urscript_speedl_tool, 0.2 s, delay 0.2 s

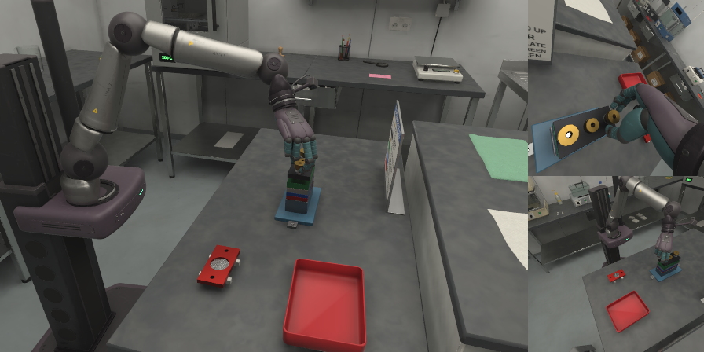R 94 422 819, 0 100 0, 49 0 -87, 33, tips 15 22 125, 23 71 125, 7 71 125, -10 40 66, -21 39 59. Base. Camera 573, 1 49 87, 100 -1 0

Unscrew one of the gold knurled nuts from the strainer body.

speedl(in_tool([0.003, 0.000, 0.000, 0.04, 0.02, -1.26]), a=5)
rq_move(203)
set_thumb([0.000, 0.007, 0.000])
set_index([0.000, -0.016, 0.000])
set_middle([0.000, -0.016, 0.000])
set_ring([0.000, 0.000, 0.000])
set_little([0.000, 0.000, 0.000])
set_base([0.000, 0.000, 0.00])
